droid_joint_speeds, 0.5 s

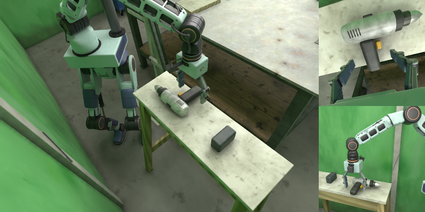R joints -50 46 22 77 -18 61 -61, 292 529 921, 0 -1 -100, -70 -72 1, 112. Torso joints 342. Camera 837 547 1541, -60 -18 -78, -11 98 -14

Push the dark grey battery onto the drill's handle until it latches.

[0.03, -0.23, -0.05, -0.02, 0.16, 0.05, 0.41, 0.19, 0.000]
